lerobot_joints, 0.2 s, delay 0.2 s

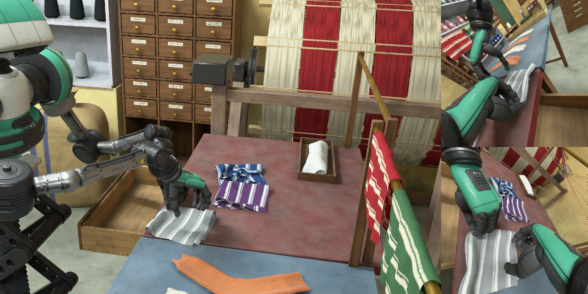R joints 85 36 -82 91 76 -50 3, 577 -19 866, 3 3 -100, 62 79 4, 48, tips 15 15 124, 21 78 125, 4 78 125, -12 79 122, -28 80 109. L joints 23 20 -18 111 50 -71 -27, 503 61 823, 14 -20 -97, -56 79 -25, 0, tips 15 -43 122, 21 -57 125, 4 -55 124, -13 -53 122, -28 -55 109. Torso joints 210. Base. Camera 845 -1105 1513, -15 91 -39, 98 18 3
{"right_j1.pos": 85.2, "right_j2.pos": 35.6, "right_j3.pos": -82.4, "right_j4.pos": 90.9, "right_j5.pos": 75.8, "right_j6.pos": -50.0, "right_j7.pos": 3.5, "right_grip.pos": 50, "right_thumb_x.pos": 14.8, "right_thumb_y.pos": 15.2, "right_thumb_z.pos": 124.1, "right_index_x.pos": 20.9, "right_index_y.pos": 78.1, "right_index_z.pos": 125.4, "right_middle_x.pos": 4.3, "right_middle_y.pos": 78.4, "right_middle_z.pos": 125.4, "right_ring_x.pos": -12.4, "right_ring_y.pos": 78.6, "right_ring_z.pos": 121.6, "right_little_x.pos": -27.8, "right_little_y.pos": 80.5, "right_little_z.pos": 109.4, "left_j1.pos": 23.2, "left_j2.pos": 20.3, "left_j3.pos": -17.5, "left_j4.pos": 111.4, "left_j5.pos": 49.9, "left_j6.pos": -70.9, "left_j7.pos": -27.2, "left_grip.pos": 0, "left_thumb_x.pos": 15.5, "left_thumb_y.pos": -43.2, "left_thumb_z.pos": 122.0, "left_index_x.pos": 20.9, "left_index_y.pos": -57.3, "left_index_z.pos": 125.1, "left_middle_x.pos": 3.8, "left_middle_y.pos": -55.0, "left_middle_z.pos": 123.8, "left_ring_x.pos": -12.6, "left_ring_y.pos": -53.0, "left_ring_z.pos": 121.9, "left_little_x.pos": -28.0, "left_little_y.pos": -54.7, "left_little_z.pos": 109.2, "t1.pos": 210.1, "forward.pos": 0.0, "left.pos": 0.0, "turn_left.pos": 0.0}

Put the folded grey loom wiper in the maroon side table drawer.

{"right_j1.pos": 85.4, "right_j2.pos": 23.4, "right_j3.pos": -80.2, "right_j4.pos": 74.2, "right_j5.pos": 88.5, "right_j6.pos": -55.4, "right_j7.pos": -21.7, "right_grip.pos": 50, "right_thumb_x.pos": 14.8, "right_thumb_y.pos": 15.1, "right_thumb_z.pos": 124.1, "right_index_x.pos": 20.9, "right_index_y.pos": 78.1, "right_index_z.pos": 125.4, "right_middle_x.pos": 4.3, "right_middle_y.pos": 78.6, "right_middle_z.pos": 125.4, "right_ring_x.pos": -12.4, "right_ring_y.pos": 78.7, "right_ring_z.pos": 121.7, "right_little_x.pos": -27.8, "right_little_y.pos": 80.7, "right_little_z.pos": 109.4, "left_j1.pos": 24.0, "left_j2.pos": 20.1, "left_j3.pos": -18.5, "left_j4.pos": 111.7, "left_j5.pos": 47.6, "left_j6.pos": -72.4, "left_j7.pos": -24.7, "left_grip.pos": 0, "left_thumb_x.pos": 16.0, "left_thumb_y.pos": -49.7, "left_thumb_z.pos": 119.9, "left_index_x.pos": 20.1, "left_index_y.pos": -51.2, "left_index_z.pos": 122.9, "left_middle_x.pos": 3.9, "left_middle_y.pos": -55.1, "left_middle_z.pos": 123.9, "left_ring_x.pos": -12.6, "left_ring_y.pos": -52.9, "left_ring_z.pos": 121.9, "left_little_x.pos": -27.9, "left_little_y.pos": -55.1, "left_little_z.pos": 109.2, "t1.pos": 210.1, "forward.pos": -0.1, "left.pos": -0.2, "turn_left.pos": 0.0}
